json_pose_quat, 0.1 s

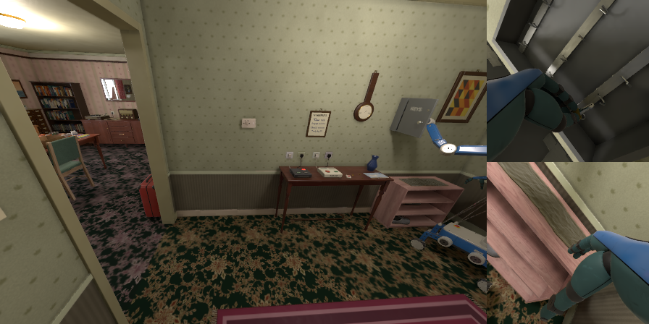R 211 -301 -28, -1 -4 -100, 98 -19 0, 96, tips 15 -12 123, 21 106 124, 4 106 125. L 826 209 576, 78 -9 -62, -61 7 -79, 2, tips 14 -36 124, 21 -55 125, 4 -52 124. Base. Camera -120 2648 838, 83 -39 -40, -41 -91 3
{"right": {"position": [0.211, -0.301, -0.028], "rotation": [0.013, 0.772, 0.635, -0.015], "gripper": 0.096, "thumb": [0.015, -0.012, 0.123], "index": [0.021, 0.106, 0.124], "middle": [0.004, 0.106, 0.125]}, "left": {"position": [0.826, 0.209, 0.576], "rotation": [0.293, -0.598, 0.670, -0.327], "gripper": 0.002, "thumb": [0.014, -0.036, 0.124], "index": [0.021, -0.055, 0.125], "middle": [0.004, -0.052, 0.124]}, "base": [0.000, 0.000, 0.000]}

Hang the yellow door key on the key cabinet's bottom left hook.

{"right": {"position": [0.211, -0.302, -0.028], "rotation": [0.013, 0.772, 0.635, -0.014]}, "left": {"position": [0.832, 0.209, 0.574], "gripper": 0.001, "thumb": [0.016, -0.045, 0.121], "index": [0.021, -0.048, 0.122]}}
